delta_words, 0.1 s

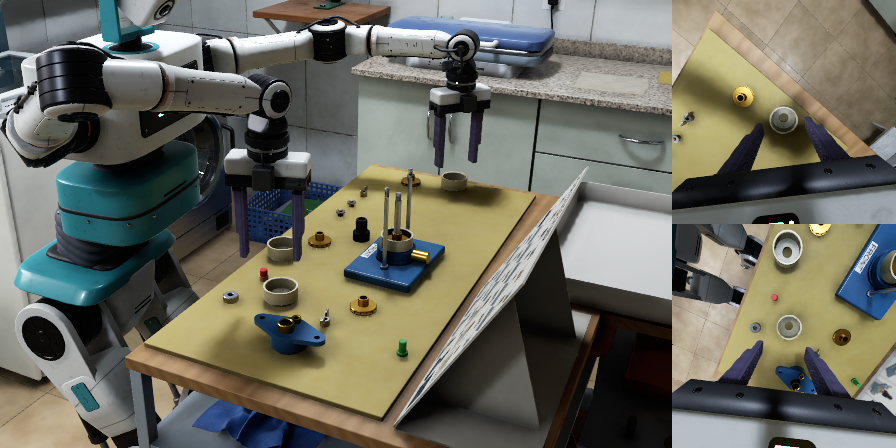R -103 594 1170, 0 100 0, 99 0 -14, 77. L 277 635 1711, 0 100 0, 93 0 38, 76. Base. Camera 713, 0 42 91, 100 -1 0

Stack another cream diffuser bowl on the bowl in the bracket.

R right 0 L down 16 B500500500
